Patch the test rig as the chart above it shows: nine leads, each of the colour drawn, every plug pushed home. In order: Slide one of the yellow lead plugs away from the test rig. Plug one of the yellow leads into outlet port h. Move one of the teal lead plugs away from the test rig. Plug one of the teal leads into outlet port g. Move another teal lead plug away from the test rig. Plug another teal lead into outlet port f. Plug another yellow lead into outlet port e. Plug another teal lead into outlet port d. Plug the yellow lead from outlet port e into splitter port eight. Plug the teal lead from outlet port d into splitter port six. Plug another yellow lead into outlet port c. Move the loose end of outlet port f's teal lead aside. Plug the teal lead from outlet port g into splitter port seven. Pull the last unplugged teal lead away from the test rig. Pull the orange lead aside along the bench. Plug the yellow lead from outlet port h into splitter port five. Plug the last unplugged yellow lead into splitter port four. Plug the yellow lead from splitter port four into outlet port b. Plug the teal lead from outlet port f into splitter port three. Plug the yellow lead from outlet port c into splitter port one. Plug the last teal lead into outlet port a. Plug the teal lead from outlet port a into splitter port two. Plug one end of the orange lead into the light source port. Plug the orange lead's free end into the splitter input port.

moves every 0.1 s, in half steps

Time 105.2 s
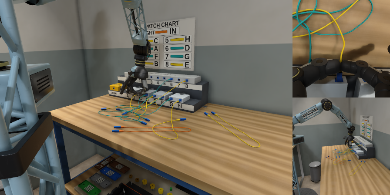C517 R484573515484599499420487558000t500488658i530595676m500508661r470595676e475430431

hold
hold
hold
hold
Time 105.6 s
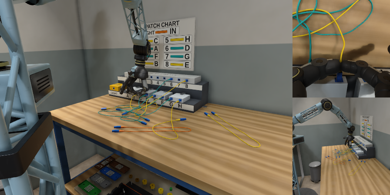C517 R484573515484599499420487558000t500488658i530595676m500508661r470595676e475430431

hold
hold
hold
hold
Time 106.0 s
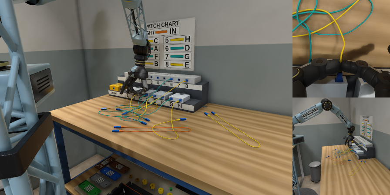C517 R484573515484599499420487558000t500488658i530595676m500508661r470595676e475430431

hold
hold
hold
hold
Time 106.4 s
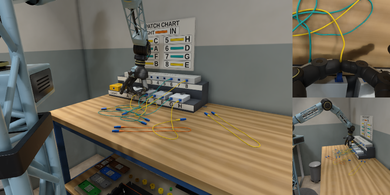C517 R484573515484599499420487558000t500488658i530595676m500508661r470595676e475430431

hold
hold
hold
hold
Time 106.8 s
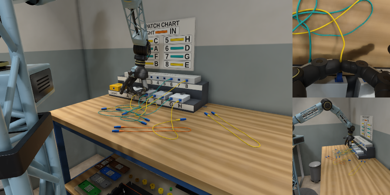C517 R484573515484599499420487558000t500488658i530595676m500508661r470595676e475430431

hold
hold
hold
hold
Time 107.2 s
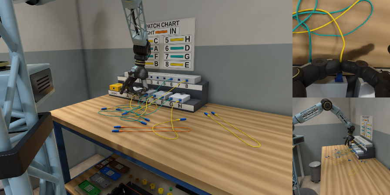C517 R484573515484599499420487558000t500488658i530595676m500508661r470595676e475430431

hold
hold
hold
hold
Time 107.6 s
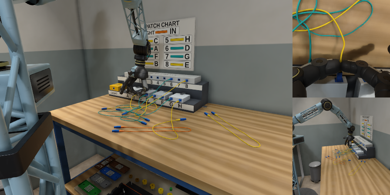C517 R484573515484599499420487558000t500488658i530595676m500508661r470595676e475430431

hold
R504498509t500514491m500478484
R500498506t500505497m500491495
R499498504t500499500m500500501
R500494502m500500501
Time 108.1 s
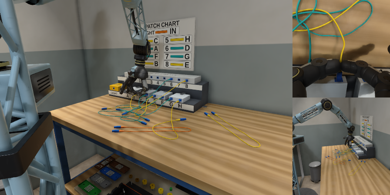C517 R484573515484599499420487558000t500487658i530595676m500508661r470595676e475429430

R497478497m500501500
R495458488498500500500t500500499
R491454471499504496500t500498499i500504498m500503499r500504498
R493466453500510494500t500495499i500515492m500507499r500516491
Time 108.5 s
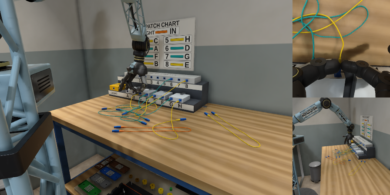C517 R483566512485599499420489559000t500486658i530595676m500509661r470595675e473423428

R492494424500520490500t500492500i500520489m500510499r500520489
R494516400499528487500t500494500i500520488r500517490
R493528387498530485500i500515489r500515490
R495526394498530485500t500499500i500510492r500510492
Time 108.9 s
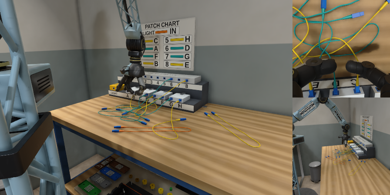C517 R482568494493600501431495572016t500479658i530619662m500518660r470617663e467411422

R497520419497522487500r500507494
R497514446498516491500i500505496
R498508475i500503497r500505496
Rr500505496
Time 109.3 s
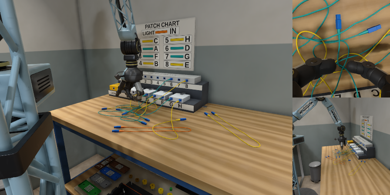C517 R482571482500600501440499580017t500479658i530623659m500519660r470620662e461406421

Ri500503497
R500500500498500500500r500503497
hold
R500502500
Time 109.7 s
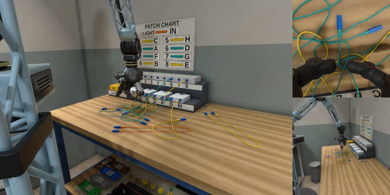C517 R482571481500600500440500580017t500479658i530622659m500519660r470624658e461406422

R497518497502498500500
R493538494501498502500
R494552492501498502500
R497552495503498503500t500502500i500502498m500498500
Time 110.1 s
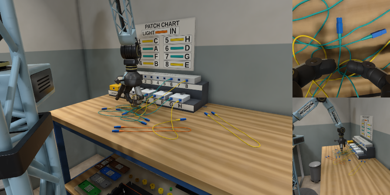C517 R481578481499600501439499580017t500479658i530622659m500519660r470624657e463410424

R497542495t500505500m500495500
R499528498
R498516500t500504500i500503497m500495500
Rt500504500m500495500
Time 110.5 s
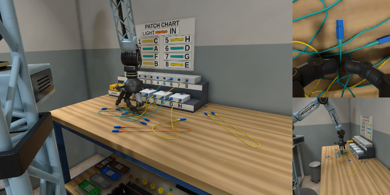C517 R480585480498600502439497579008t500483658i530621660m500514660r470624657e465414426

Rm500495500
Rt500504500m500495500
Rt500504500m500495500
Rt500504500m500495500
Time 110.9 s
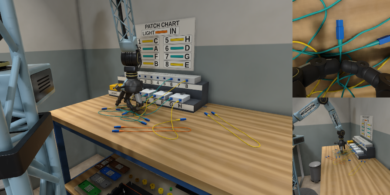C517 R480585480498600502439497579000t500487658i530621660m500509660r470624657e465414426

Rt500504500m500495500
Rt500505499m500494499
Rt500505499m500495499
R502496500t500502498m500497498
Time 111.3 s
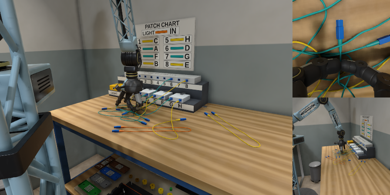C517 R480585480498600502439497579000t500489660i530621660m500507662r470624657e465414426

R505484503t500504497i500502498m500493496r500497502
R510470509t500506496i500498501m500490494r500493506
R517456515500502500500i500494505m500489494r500493506
R520452517500504500500i500493505r500492506
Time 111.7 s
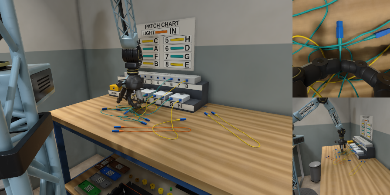C517 R482579482498600502439497579000t500489659i530616665m500507662r470619661e465411424

R522452518500506500500t500506496i500495504r500492506
R522456518500506500500i500495503r500492506
R517464515i500494504r500492505
R512476509498504500500r500492505
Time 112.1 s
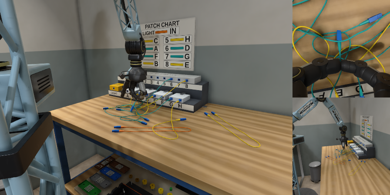C517 R487570485498600503442497582000t500489659i530609669m500507662r470610668e465407421

R507488504i500494503r500492505
Rr500492505
Ri500496502r500492504
Ri500495503
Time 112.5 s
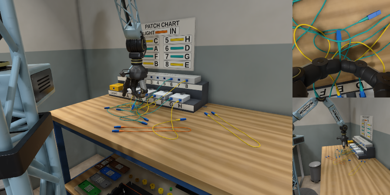C517 R488569486499600502443498582000t500489659i530603673m500507662r470600674e465407420

Ri500494503
Ri500496502r500497501
hold
Ri500498501
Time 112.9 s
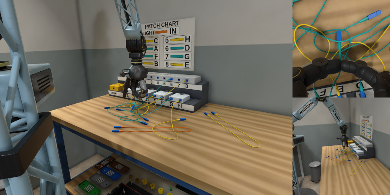C517 R488569486499600502443498582000t500489659i530598675m500507662r470596676e465407420

hold
hold
hold
Ri500499500
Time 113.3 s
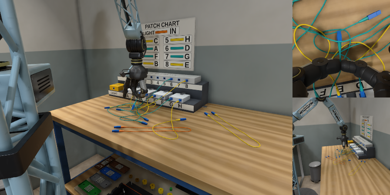C517 R488569486499600502443498582000t500489659i530596676m500507662r470595676e465407420

hold
Ri500499500
hold
hold
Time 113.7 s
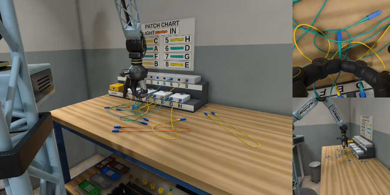C517 R488569486499600502443498582000t500489659i530595676m500507662r470595676e465407420

hold
hold
hold
hold
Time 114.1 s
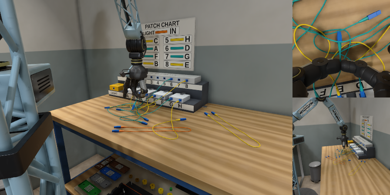C517 R488569486499600502443498582000t500489659i530595676m500507662r470595676e465407420

hold
hold
R503490503509500488500
R509482506516502475500
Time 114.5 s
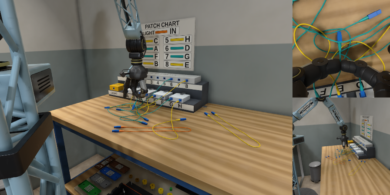C517 R488569486501600504443498582000t500489659i530595676m500507662r470595676e463406421

R506478510519502472500
R506482508519502474500e420472517
R511484507517502473500e415480520
R507484506516502475500e404486528
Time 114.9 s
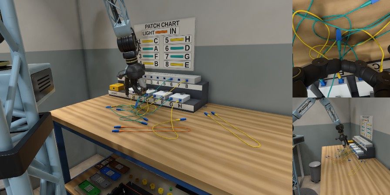C517 R491565488520597516444497583000t500489659i530595676m500507662r470595676e448400423

R502486507514502479500e402496531
R503490505508502485500e426500525
Re460502513
R502498500501500496500
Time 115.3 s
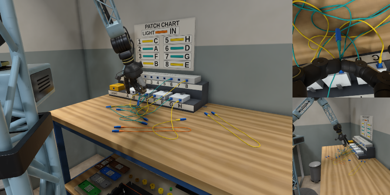C517 R492562489529593522445497584000t500489659i530595676m500507662r470595676e435399427

hold
hold
hold
hold
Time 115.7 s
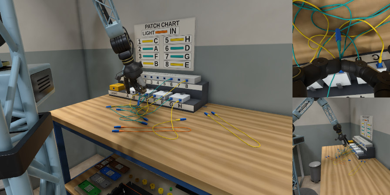C517 R492562489530593523445498583000t500489659i530595676m500507662r470595676e433399428

hold
hold
R482502506497506505500e516498494
R460502513493514513500e529498491
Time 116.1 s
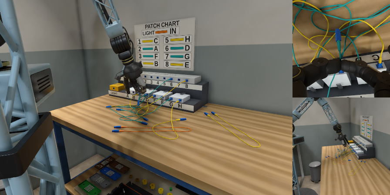C517 R490563489529593521446498584000t500489659i530595676m500507662r470595676e434399427

R439502522488522522500e537502491
R421504528485526527500e542510496
R415506537486528532500e543518502
R416508541488530532500e541526510
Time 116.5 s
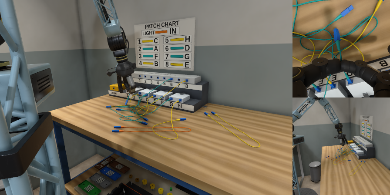C517 R476564494516598509462498592000t500489659i530595676m500507662r470595676e441401427

R419510546490530531500
R420512550493528529500
R422512555495528530500
R424512557495528528500
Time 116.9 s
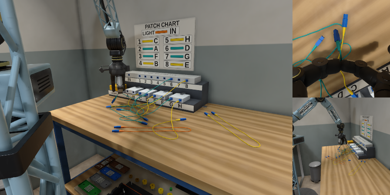C517 R459566504497600502482498598000t500489659i530595676m500507662r470595676e446408431

R425512560497528528500
R427516560500528527500
R438524553501526523500
R448532543501522515500
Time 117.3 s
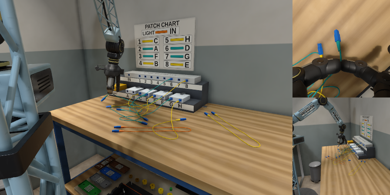C517 R444569516481598502502498600000t500489659i530595676m500507662r470595676e448417437

R469550527501514502500
R491562512502506490500
R506564500501502480500
R511554497499500471500
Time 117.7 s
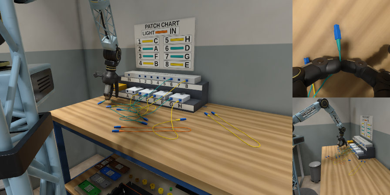C517 R441581520485599503508498600000t500489659i530595676m500507662r470595676e443424444

R509536498499500471500
R507524498499498477500m500490494
Rt500503497i500508496m500495496r500506497
R507514498t500496498i500513493m500505497r500509495
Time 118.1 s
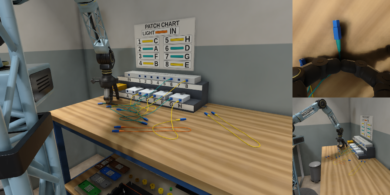C517 R442585520500600505507495600000t500489659i530597675m500507662r470598675e430425447

Rt500491500i500520488m500511499r500517490
Rt500490500i500521485m500512499r500522485
R500504500t500493500i500517487r500517488
Rm500504500r500514489
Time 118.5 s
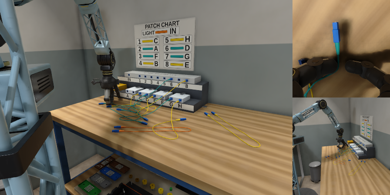C517 R442587519500600503507497600014t500480658i530620660m500518660r470619662e430426448

Rr500508494
Rr500508494
Rr500507493
Rr500505495
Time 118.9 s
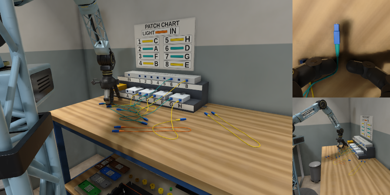C517 R442587519500600503507497600016t500479658i530625657m500519660r470620661e430426448

Rr500509492
Rr500506495
Rr500508493
Rr500510491
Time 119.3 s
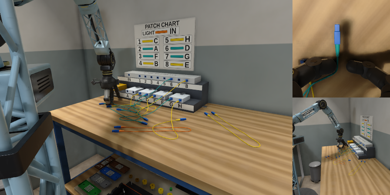C517 R442587519500600502507498600016t500479658i530625657m500519660r470621660e430426448

Rr500511490
Rr500511489
hold
Rr500512488
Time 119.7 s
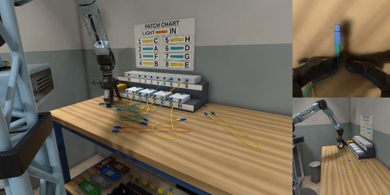C517 R442587519500600502507498600016t500479658i530625657m500519660r470621660e430427448

hold
hold
Rr500512488
hold
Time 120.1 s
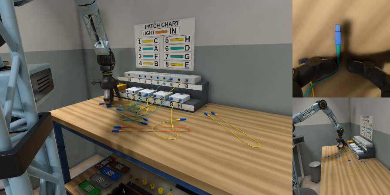C517 R442587519500600502507498600016t500479658i530625657m500519660r470622659e430427448

Rr500512488
Rr500513488
Rr500513487
hold
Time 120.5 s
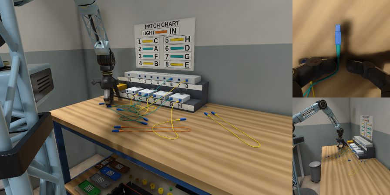C517 R442587519500600502507498600016t500479658i530625657m500519660r470623659e430427448

Rt500500501r500512488
R504496507502502499500r500509490
Rr500509491
Rr500510489
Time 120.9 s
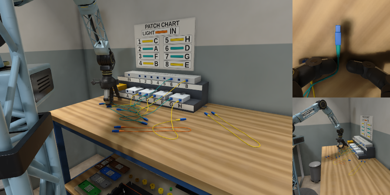C517 R442587519500600501507499600016t500479658i530625657m500519660r470622659e429427448

Rr500514486
Rr500514485
Rr500514485
Rr500514485
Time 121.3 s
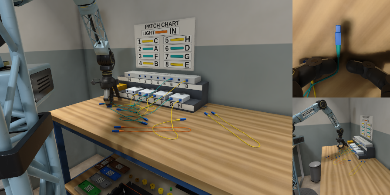C517 R442587519500600502507498600016t500480658i530625657m500519660r470623659e429427448

Rr500514485
hold
hold
hold
